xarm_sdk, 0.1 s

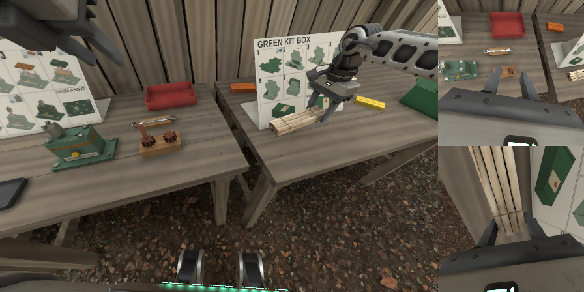R 554 -316 906, 0 0 -100, 91 40 0, 56. L 382 210 1126, 64 1 -76, 0 -100 0, 40. Base. Head 3 48. Camera 118 3 1209, 66 3 -75, 4 -100 0
right.set_servo_cartesian([554.4, -315.7, 906.5, -179.9, 0.1, 113.9])
right.set_gripper_position(431)
left.set_servo_cartesian([381.9, 210.0, 1125.9, -179.6, -40.1, 0.0])
left.set_gripper_position(311)
base.move(0.0, 0.0, 0.0)
head.move(2.5, 48.4)

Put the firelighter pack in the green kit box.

right.set_servo_cartesian([554.3, -315.7, 906.8, -179.9, -0.1, 113.9])
right.set_gripper_position(387)
left.set_servo_cartesian([381.9, 210.0, 1125.8, -179.6, -40.1, 0.0])
base.move(0.6, 0.0, -0.9)
